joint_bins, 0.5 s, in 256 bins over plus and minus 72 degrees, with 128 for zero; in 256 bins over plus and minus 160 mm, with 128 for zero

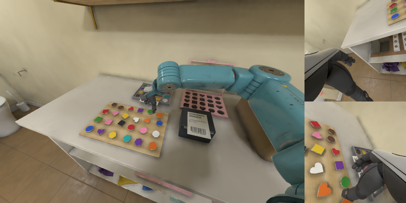R joints 110 49 -88 119 59 -81 72, 565 -181 57, 2 0 -100, 100 1 2, 59, tips 15 9 124, 24 82 126, 6 84 125. L joints 54 112 -31 141 81 -55 48, 418 363 84, 0 0 -100, -100 0 0, 96, tips 15 12 123, 21 -106 124, 4 -106 125. Torso joints 157. Base. Head -24 38. Camera 217 -35 380, 72 -32 -62, -41 -91 0

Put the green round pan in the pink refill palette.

127 128 128 128 127 129 128 140 128 129 128 128 127 128 129 126 128 128 128 128 128 128 128 128 255 128 128 128 128 128 128 128 128 128 128 128 128 128 128 128
